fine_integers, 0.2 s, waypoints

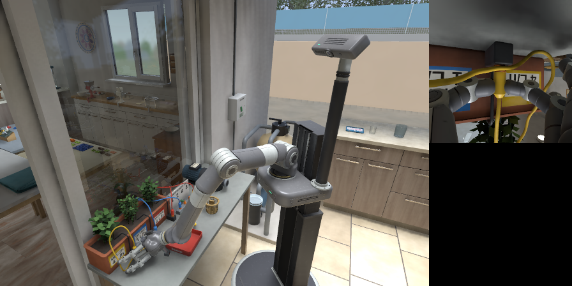R 836 10 57, 81 -33 -48, 39 92 2, 10, tips 0 -19 157, 30 94 176, 0 15 159, -30 95 176. Base. Camera 695 963 1018, -25 -88 -41, -96 28 -1
83613,1022,5659,4234,20388,-2209,993,0,-1871,15684,3034,9440,17598,0,1451,15910,-3034,9453,17643,0,0,0

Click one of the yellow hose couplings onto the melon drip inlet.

83617,1033,5538,4211,20468,-2234,0,0,526,14153,3034,9375,17673,0,-2229,13074,-3034,9374,17634,1,-1,2
